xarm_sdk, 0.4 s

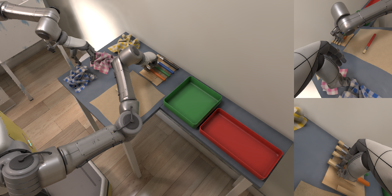R 808 -19 23, 6 -1 -100, 100 -3 6, 3, tips 16 37 134, 17 64 135, 7 47 75, -11 44 67. L 544 159 153, -5 -10 -99, -86 50 0, 44, tips 14 -21 134, 25 -81 136, 6 -81 136, -11 -81 131. Base. Camera 262 -660 968, 35 44 -83, 72 -69 -7
right.set_servo_cartesian([807.7, -19.1, 22.6, 176.7, 0.4, 88.0])
right.set_gripper_position(21)
right.move_thumb(16.3, 37.0, 133.8)
right.move_index(16.9, 64.4, 135.0)
right.move_middle(6.8, 47.1, 75.5)
right.move_ring(-10.7, 43.6, 66.6)
left.set_servo_cartesian([543.8, 158.8, 153.0, -179.9, -6.3, -120.1])
left.set_gripper_position(359)
left.move_thumb(13.7, -20.8, 134.0)
left.move_index(24.6, -80.7, 135.7)
left.move_middle(6.1, -80.8, 135.5)
left.move_ring(-11.0, -81.2, 131.2)
base.move(0.0, 0.0, 0.0)

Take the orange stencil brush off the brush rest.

right.set_servo_cartesian([807.8, -18.8, 26.4, 176.7, 0.4, 88.0])
right.set_gripper_position(1)
right.move_thumb(16.1, 44.0, 131.3)
right.move_index(17.7, 58.0, 132.6)
right.move_middle(6.8, 47.1, 70.7)
right.move_ring(-10.7, 44.9, 61.7)
left.set_servo_cartesian([544.0, 158.8, 152.9, -179.9, -6.3, -120.1])
left.set_gripper_position(361)
left.move_thumb(13.9, -20.4, 134.1)
left.move_index(24.6, -81.0, 135.7)
left.move_middle(6.1, -80.9, 135.6)
left.move_ring(-11.0, -81.1, 131.2)
base.move(-0.1, 0.1, 0.0)
